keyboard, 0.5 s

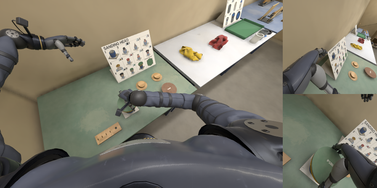R -94 561 249, 1 100 0, -69 0 73, 96, tips 15 -21 118, 21 114 120, 4 112 122, -13 108 121, -28 106 101. L -351 346 469, 74 66 -9, -11 0 -99, 96, tips 15 28 114, 21 -121 115, 4 -122 116, -12 -122 112, -28 -118 92. Base. Camera 689, 0 87 49, 100 0 0

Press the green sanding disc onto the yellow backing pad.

R> f4 thumb 2 -2 1 index 1 3 -1 middle -1 1 0 ring 0 1 0
